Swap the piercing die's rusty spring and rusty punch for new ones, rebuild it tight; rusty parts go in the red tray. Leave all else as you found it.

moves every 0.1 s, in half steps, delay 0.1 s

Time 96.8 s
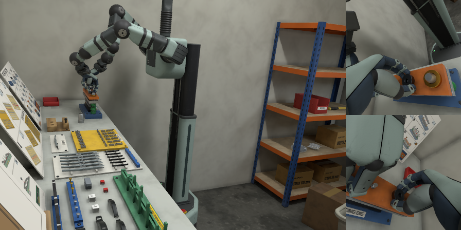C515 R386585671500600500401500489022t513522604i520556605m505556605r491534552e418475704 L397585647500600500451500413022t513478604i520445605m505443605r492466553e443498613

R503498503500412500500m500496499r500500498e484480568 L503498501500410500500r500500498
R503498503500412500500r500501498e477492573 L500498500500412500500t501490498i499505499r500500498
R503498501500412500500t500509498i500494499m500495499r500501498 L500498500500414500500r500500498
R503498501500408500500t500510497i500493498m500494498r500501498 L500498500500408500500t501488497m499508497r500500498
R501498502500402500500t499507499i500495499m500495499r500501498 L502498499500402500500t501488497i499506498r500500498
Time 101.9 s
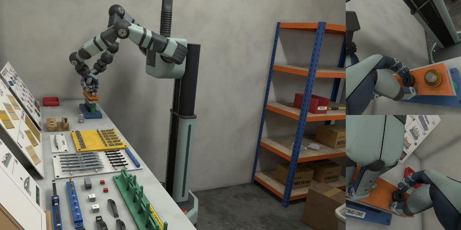C515 R386585671500600500400500493033t513516604i520562605m506562605r491534555e418476702 L397585647500600500447500415033t513484605i520438605m505438606r492466555e442499615

Rt500505500i500495500m500495500 Lt500494500i500505500m500506500
Rm500495500 Li500505500
Rt500504500i500495500m500495500 Lt500495500i499505500m500506500
Rt500499500i500495500m500495500 Lt499500500i499506500m500506500
Ri500495500m500497500 Lt500496499i499502500m500502499
Rt500502499i499500500m500498499 Lt501491498i499503499m500504498r500500499
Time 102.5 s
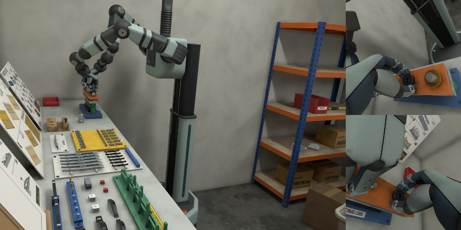C515 R386585671500600500400500493024t513519605i520555606m506556606r491534555e418476702 L397585648500600500447500415023t513480605i520444606m505445606r492466555e442499615

Rt500509498i499499499m500497498 Lt501485496i499505498m500505497r500500497
Rt500513498i499496499m500495498r500500497 Lm500506497
Rt501512498i499495499m499494498 Lt501486496i499508498m500508497
R501498502500488500500i499494499 L503498501500488500500r500500498
R501498502500452500500t501511497i499494498r500500498 L503498501500452500500r500500498
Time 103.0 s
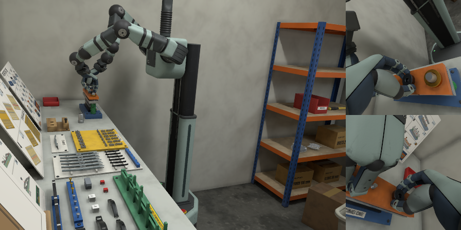C515 R386585671500600500401500489022t513521605i520555605m505555605r491534552e418476702 L397585647500600500450500413021t512478604i520444605m505444605r492466552e442499615

R501500502500422500500m500494498r500500498e480482565 L501498502500420500500i499507498r500500498
R503500503500412500500t500513497r500500498e488482563 L500498500500410500500
R503498503500412500500t499513497r500501498 L502498499501412502500r500500498
R503498501500410500500r500501498 L500498500501412502500
R501498502500406500500t498511497r500501498 L500498500500406500500
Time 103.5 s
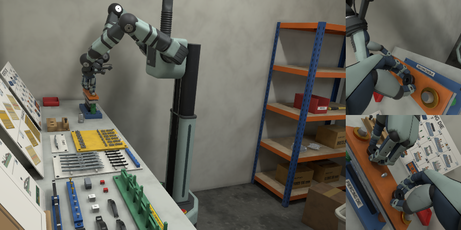C515 R386585671500600500430501428021t514522604i520555605m505555605r491535550e413473717 L397585647500600500518500402021t512478604i520444605m505445606r492466549e449492604

R501498502500400500500 L500498500500402500500r500499498
R503498501500394500500 L500498500500396500500
R501498502500392500500r500501498 L500498500500392500500e502478521
R501498502500396500500 L500498500501396502500
R501498502500400500500 L500498500501402502500r499499500
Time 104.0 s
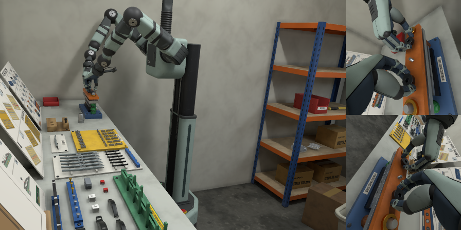C515 R386585671500600500518500402021t514522604i520555605m505555605r491536547e405480731 L397585647501600499591499458021t513478604i520445605m505445605r492465547e455485603

R503498501500402500500 L501498502500404500500
R503498501502402499500 L501498502500402500500
R502498499502400499500 L501498502501398502500
R502498499503394501500t497511497m500493497 L500500500501394502500e465530593
R502498499501416502500 L502500499500414500500e468542555
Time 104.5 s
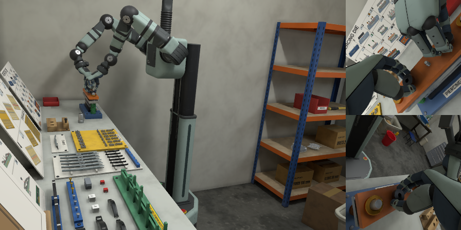C515 R386585671500600500590500455021t513522604i520555605m505555605r491536546e401490718 L396585647500600499589501546021t512479604i520445605m505445605r491464547e448482627

R504498499500458500500 L503498501500456500500t504486497
R504498499
hold
hold
Rt499506499i500497499m500497499 Lt502493499i500503500m500504499
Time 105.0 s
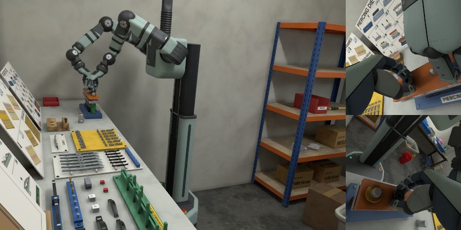C515 R386585671500600499599500483021t512521604i520555605m505555605r491536546e402493710 L396585647499600499572501570021t512479604i520445605m505445606r491464547e444487635

R502498499500504500500t500501500i500501500m500500501 L502500499502502499500t499500500i500501500m500501500
R502498499500512500500t500499500m500501500 L502500499502510499500t500501500i500499500m500499500
R502498499500524500500i500501500 L503500501502524499500
R502498499500556500500t500499500i500501500m500501499 L503500501500556500500t500501500i500499500m500499500
R502498499500588500500t500499500i500501500 L502500499500588500500i500498500m500499500
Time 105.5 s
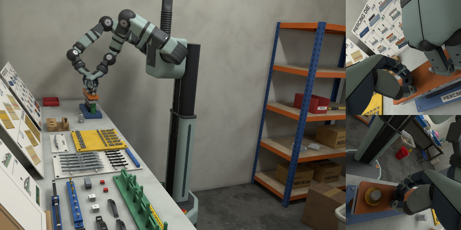C515 R386585671500600499592500461025t512520604i520557605m505557605r491536546e401491714 L396585647500600500585500552025t512481605i520444605m505443606r491464547e445485629

R503498501500600500500t500496500i499504500m500504500 L504498499500600500500t500505500i500495500m500495500e533494385
R502498499500600500500t500497500i499504500m500504500 L506498498500600500500t500505499m500495499r500501504
R503498497500598500500 L505498496500600500500t501503500i500496500e538504408
R502498499500600500500i500501500m500502500r500499503 L503498497500602500500t501500500r501501504
R501498502500602500500r500498505 L500496500501606502500t501498500r501501504
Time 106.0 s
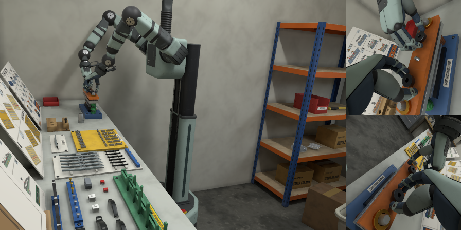C515 R386585671500600500532500405032t512517604i519561605m505561605r491536546e403483727 L397585647500600499596499472035t512485604i520439606m505438605r491465551e453484608

R501498502498604501500r500498506 L503498501503608501500t500498500r500501504
R502498499498606501500i501501500r500499505 L502500499500608500500r500501503
R502500499500606500500r500499504e527474453 L501500497500608500500
R499500498501600502500e520486445 L504500499500602500500r500500501
R499498498499592503500e522492429 L504500499500592500500
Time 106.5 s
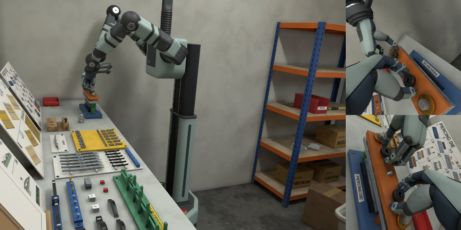C515 R386585671501600500433501426033t512516604i520562605m505562605r491533555e410475724 L396585647499600500520500402033t513483605i520438606m505438605r492466555e451491603

R502496499498588501500 L503500501499588498500
R502498499500588500500e532508404 L503498501499588498500
R501500497501586502500 L506498500500586500500
R501500497501560502500e516518440 L504498500500558500500
R502498499500526500500
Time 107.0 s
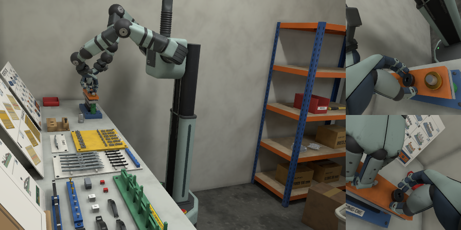C515 R385585671500600500400500490033t512516604i520562605m505562605r491533555e418476703 L397585647500600500448500414033t513483605i520438606m505438605r491466555e442499615

hold
L503500503498500501500
hold
Rt500501500i500499500m500499500 L503498501500500500500t500499500i500502500m500501500
Rt500505500i500496500m500495500 Lt500495500i500505500m500504500
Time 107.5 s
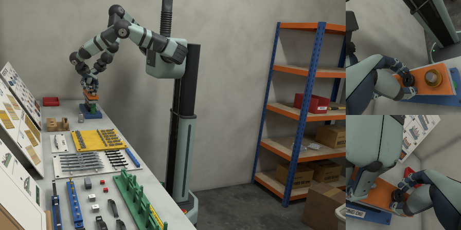C515 R386585671500600500400500493033t512517604i520562605m505562605r491533555e418476702 L397585647499600500447499415033t513483605i520438606m505438605r491466555e442499616

R502500499i500495500 Li500506500m500505500
Rt500505500i500495500m500495500 Lt500495500i500506500m500505500
Rt500499500i500495500m500495500 Lt500495500i500506500m500505500
Ri500495500m500495500 Lt500499500i500502500m500500501
Ri500495500m501500500 Lt500495499i499503499m500501500r500500499
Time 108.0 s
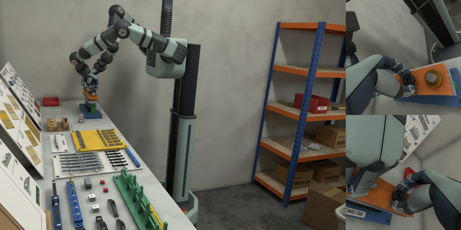C515 R386585671500600500400500493025t512518605i520555605m505555606r491533555e418476702 L397584648500600500447500415023t513479605i521444606m505443606r491466555e442499615

Rt501503499i500499499m500499499 Lt501489497i499505498m500503498r500500498
Rt501509498i499498499m500497498 Lt501486496i499507497m500506497r500500497
Rt501512498i499497499m500495498r500500498
R503498501500498500500 L503498501500498500500i499509498m500506498r500500498
R503498501500468500500i499496499r501500497 L503498501500468500500r500500498
R503498501500430500500e482484558 L503498501500430500500r500500498
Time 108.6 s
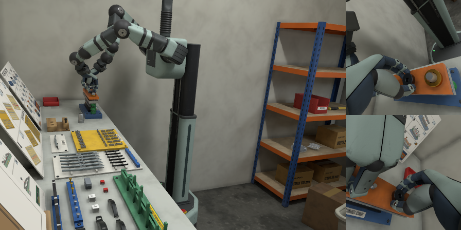C515 R386585671501600500401501490022t513521604i520555605m505555605r491533553e417476705 L397585647500600500450500413021t513478604i521445605m505444605r492466552e443498614

R503498503501412502500t500509498r500500498e489480560 L503498501500412500500
R503498503501412502500t500510498i500495499m500494499r500500498e480490570 L502498499501410502500t502487497r500500498
R503498501500412500500t499512497i499493498m500493498r500500498 L502498499501412502500
R501498502499408498500r500500498 L500498500500410500500
R501498504500402500500t499511497r500501498 L500498500502404499500t504487497i498508498m500507498r500499498
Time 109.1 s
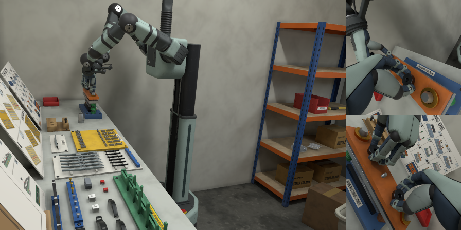C515 R386585671500600501431501427022t513521604i520555605m506555606r492533550e412474721 L397585647500600500520500402021t511477604i521445606m505443605r492466549e451491603

R501500504500396500500i499494498 L500498500501396502500
R503500501500392500500t499512497i499493498r500501499 L500498500501392502500e508478510
R501498504500390500500r500501499 L502498499500392500500
R501498502500392500500 L502500499500394500500m499506498r500499499e475494546
R501498502502396499500r500501499 L501500502500396500500e462514551
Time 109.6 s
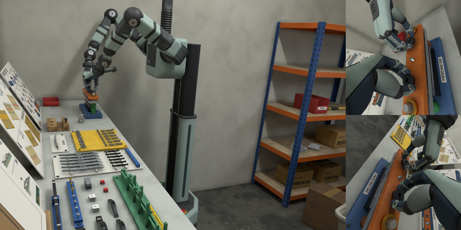C515 R386585671500600500521500402022t513521604i520555605m506555606r492535548e404481730 L397585647500600500592499460021t513478605i521445606m506444605r492465548e455485603

R503500501503400501500 L502500499501400502500
R503500501503400501500 L502500499500400500500
R503498501502394499500 L500500500500394500500
R503498501502408499500 L503500501500406500500
R502498499502448499500t499510498i500495499r500501500 L503498501500448500500
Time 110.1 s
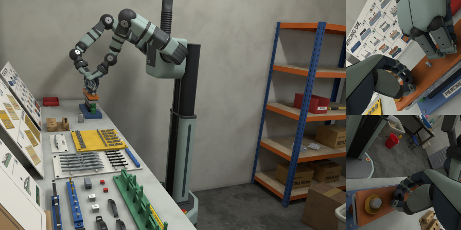C515 R386584671500600499592500461021t512521604i520555605m506555606r492536547e401491715 L397584647500600500586500551021t513478605i521445606m505445605r491464547e445487626

Rm499493497 L502500499500482500500
Rt499511497i499494498
hold
hold
Rt500510498i500496499m500494498
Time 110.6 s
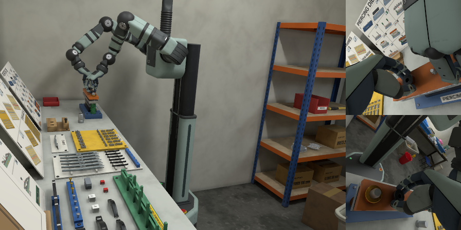C515 R386584672501600500599499483022t512521604i520554605m505555605r492537547e402494710 L397584647500600500571500570021t512478605i521445606m505444605r491464547e443489632

Rt500508498
hold
Ri499496499
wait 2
Rt500505499i500498500m500497499 L501500497500502500500t503492498i499505499m500503499
R502498499499504503500t500501500i500499500m500499500 L501500497500504500500t500499500i500501500m500501500
R502498499501512502500t500499500i500501500m500501500 L502500499500510500500t500501500i500499500m500499500
R502498499500524500500 L502500499500524500500e503500475
R502498499500556500500t500499500i500501500m500501500 L502500499500556500500i500499500m500498500
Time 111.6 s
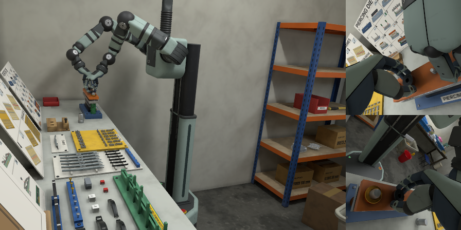C515 R386584671500600500597500477024t512519604i520556605m505557606r492537547e402492712 L396584647500600500576500565024t512480605i521444606m505444605r491464547e444488629

R502498499500588500500t500499500i500501500 L504500499500588500500t500500499i500498500
R504498499500598500500t500496500i500504500m500504500 L506498498499598503500t500503500i500496500m500496500
R504498499498596501500i500505499m500504499 L503498497501596502500t500505500i500493500m500495500r500501503e540496399
R502498499498596501500t500498500i500504500 L501498497500598500500t500503500i499495500r500502505e539490429
R500498500500598500500m500502500r500499504 L502496499501602502500t500501500r500502506
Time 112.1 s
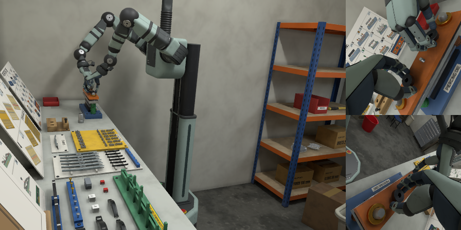C515 R386584671500600500551500414032t512516604i521560605m505561605r492537547e403483727 L397585647501600499600499492032t512484605i521439606m505439605r492465548e453485607

R500498500500602500500m500501500 L501494502501604502500r500501505
R502498499498604501500t501501500r500499504 L502498499500606500500i500500499m501500500r500500504
R502498499498606501500i499500500r500499504 L501498497500608500500
R500498500500606500500r500499504e527474458 L502498499502608499500
R499498498501600502500r500499503e519486450 L502498499500602500500
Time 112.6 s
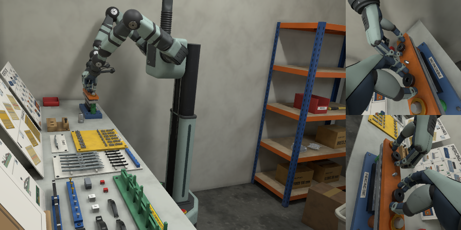C515 R386585671501600500457501410033t512517604i520562605m505562605r492535553e410475727 L396585647500600499549499413034t512484605i520438605m506438605r492466555e453490600

R501498497499592503500r500499502e521492432 L504500499500594500500
R502498499498588501500 L503500503500588500500
R501498497500588500500e531506402 L504500500500588500500
R501498497501588502500 L504498500500588500500
R501500497499564503500e519518437 L503498501499562498500
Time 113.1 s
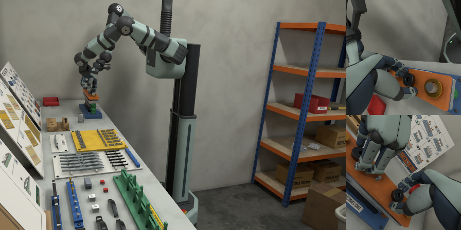C515 R386584671501600500404501473033t513517604i520562605m505562605r492534555e417475705 L396585647499600500465500406034t512484605i520438605m506438605r492466555e443498613

R502500499500528500500 L503500503499526498500
hold
R503498501500500500500
L504498500
hold
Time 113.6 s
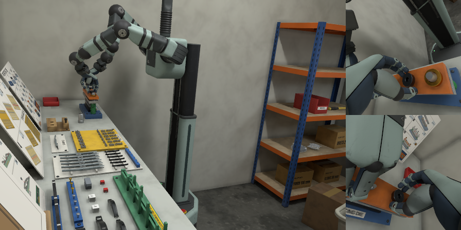C515 R386584671500600500400500493033t513517604i520562605m505562605r492534555e418476703 L397585648500600500447500415034t512484605i520438605m506438605r492466555e442499615

hold
R503502501
hold
hold
hold
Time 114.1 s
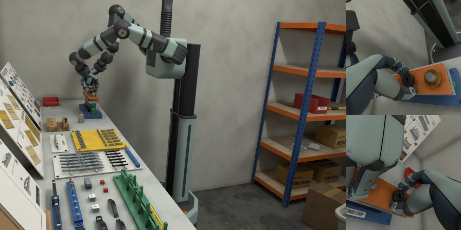C515 R386585671500600500400500493033t513517604i520562605m505562605r492534555e418476702 L397585647500600500447500415034t512484605i520438605m506438605r492466555e442499615

Rt500502500i500497500m500498500 Lt500497500i500501500m500502500
Rt500505500i500495500m500495500 Lt500494500i500504500m500505500
Ri500495500
Rt500504500i500494500m500495500 Lt500495500i500504500m500505500
Rt500499500i500494500m500495500 Lt500498500i500504500m500505500
Ri500494500m500497500 Lt500500499m499500500
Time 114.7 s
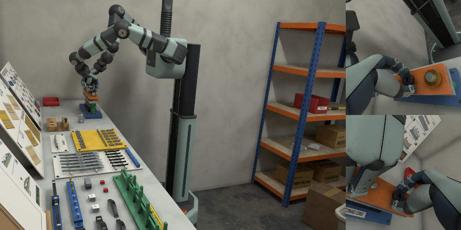C515 R386585671500600500400500493024t513520605i520555606m505557606r492534555e418476702 L397585647500600500447500415024t512479605i520442605m506443606r492466555e442499615

Rt500505499i500498499m500499499 Lt500498499i500499500m500501499
Rt501512497i499497498m500497498r500500498 Lt501492498i499501499m500503498r500500499
Rt501513497 Lt501489498i499503499m500506498r500500497
R503498501t501510498r500500497
R501498502500488500500i500495499m500496499 L503498501500488500500
R501498502500452500500r500500498 L503498501500452500500i500504500r500500498
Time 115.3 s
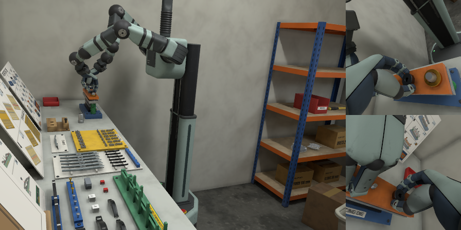C515 R386585671500600500400500493022t513521604i520555605m505556605r492534553e418476702 L397585647500600500447500415022t512478604i520442605m505443605r492466553e442499615

R503498501500422500500r500500498e483482562 L503498501501420502500t501490498r500500498
R503498503501412502500t500511498i499495499m500496499r500500498e491480559 L503498501501410502500i500504499r500500498
R503496503501412502500t500512497m500495498r500500498e475496574 L503498501500412500500t501489497i499504499m500506498r500500498
R503498501500412500500t499512497i499493498r500500498 L500498500500412500500r500499498
R501498502499406498500m500494498r500500498 L500498500500406500500t502488497i499505499m499507498r500499498
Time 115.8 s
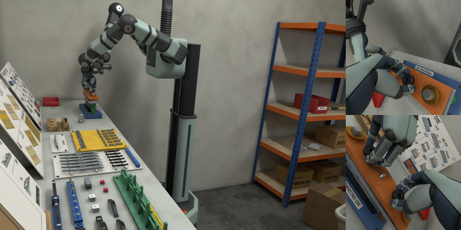C515 R386585671500600501430501428021t514522604i520555606m505556605r492534550e411474722 L397585647500600500518500402022t512477604i520443605m506443605r492466550e452491602

R501498502500400500500r500501498 L501498502500402500500r500499498
R503498501500394500500 L500498500501396502500
R503498501500390500500 L500498500501392502500m500506498r500499499
R503498501500390500500 L500500500500392500500e484482543
R503498501500394500500r500501499 L500500500500394500500e472506543
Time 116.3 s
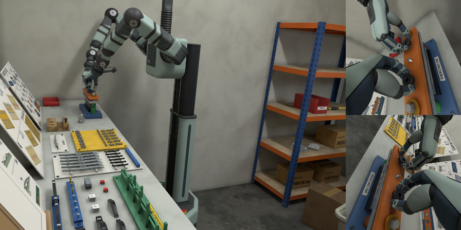C515 R386584671500600500519500402021t513522604i521554605m505556605r492535548e404482729 L397585647501600500591499458022t512477604i520443605m505444605r491465547e454484604

R503498501500398500500 L500500500501398502500e460516558
R504498500500400500500 L502498499501400502500
R504498500500400500500 L500500500500398500500
R504498500500396500500 L500500500500394500500
R504498500503424501500 L502498499500420500500
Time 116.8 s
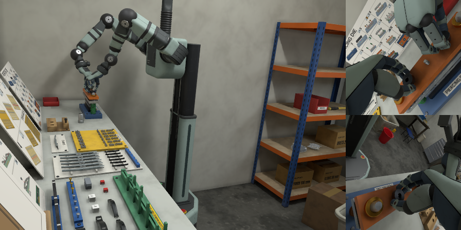C515 R386584671500600499591499459021t513522604i521554605m505556605r492536547e402492713 L397584647500600500587500549022t512478605i520444605m505444605r492464547e444488627

R504498499503468501500 L504500499500464500500
hold
R506498500500500500500
Rt500511497i498494498m500495498 Lt502488497m500505498
Rt500505499i499498499m500498499 Lt501494499i500502500m500502500
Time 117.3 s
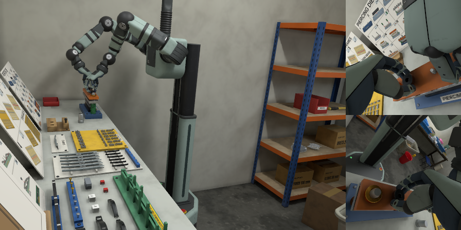C515 R386584672500600500599500483021t513521604i520554605m505556605r492536547e402493710 L397584647500600500572500570022t512478605i520444605m505444605r492464547e443489631

R504498499500502500500t500501500i500501500m500501500 L501498497500502500500t500501500i500499500m500499500
R504498499500508500500t501500500 L501498497500508500500
R504498499500518500500t500500499i501501500m500501500 L502500499500516500500i500499500
R504498499500546500500t500500499i500501500m500501500 L502500499500546500500t500500499i500499500m500499500e510494453
R502498499500582500500t500499500i500503500m500503500 L504500499500582500500t500501500i500498500m500498500
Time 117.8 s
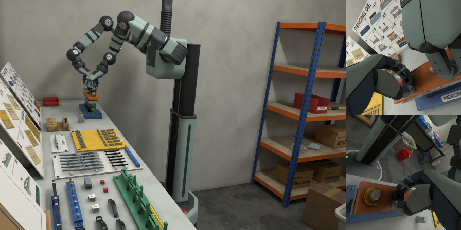C515 R386584671500600500596500472025t513519604i521555605m505557605r492536547e402492711 L396585647500600500579500562025t512480605i520443605m505443605r492464547e443488630

R502498499500598500500t500496500i500506500m500505500r500500501 L506498498501596502500t500504500i500496500m500495500
R502498499500596500500t500497500i500506500r500499504 L504496499501596502500t500504500i500497500m500496500
R502498499500594500500r500498505 L502498499501596502500r500501502e541490422
R502498499500598500500r500498505 L502498499500600500500t501501500i500499500r500501504e536492443
R503498501498602501500t500501500r500499505 L500494500500604500500t501499500r500502505
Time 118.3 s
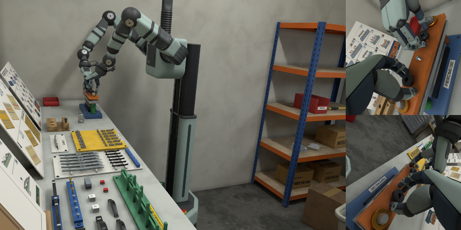C515 R386584671501600500530500405034t513516604i520562605m505562605r492534552e404482729 L397585647501600499596499470033t512484604i520439605m505438605r492465549e454485605

R501498502498604501500 L502496499501608502500r500501505
R499498498500606500500 L502498499501608502500r500501504
R499498498501606502500e524472463 L502500499500608500500r500500503
R501498497501602502500e519482454 L502500499500606500500
R502498499498594501500e517492440 L502500499502596499500
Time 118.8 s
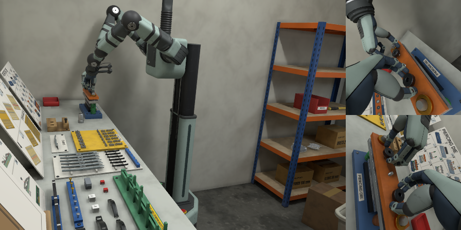C515 R386584671501600501438501422033t513517604i520562605m505562605r492533555e410475725 L397585647500600499527499404033t513483604i520438605m505438605r492466555e452491601

R500498500498588501500 L503498501500588500500
R499500498501586502500e532504400 L504498500500588500500
R501500497501588502500e527518408 L504498500500588500500
R501498497500574500500 L504500500499570498500
R502498499500540500500 L503500503497536499500
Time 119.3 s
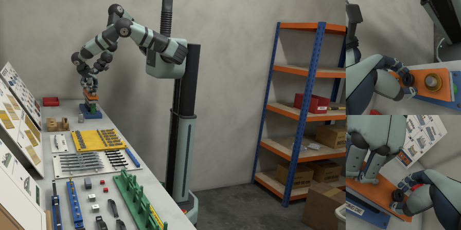C515 R386584671500600500401500488033t513517604i520562605m505562605r492533555e417475704 L396584647500600500451500413033t513483604i520438605m505438605r492466555e442499614

L503498503
L503498501500500500500
L503498501
L503498501500500500500
Rt500502500i499497500m500497500 Lt500497500i500503500m500503500
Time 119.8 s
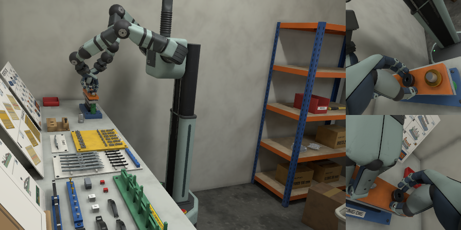C515 R386584671500600500400500493033t513517604i520562605m505562605r492533555e418476703 L397584647500600500447500415033t513483604i520438605m505438605r492466555e442499615

Rt500504500i499495500m500495500 Lt500495500i500505500m500505500
Rm500495500 Lt500495500m500505500
Rt500504500i500495500m500495500 Lt500496500i500505500m500505500
Rt500498500i500495500m500495500 Lt500496500i500505500m500501500
Ri500495500m500499500 Lt500497499i500501499m500502499
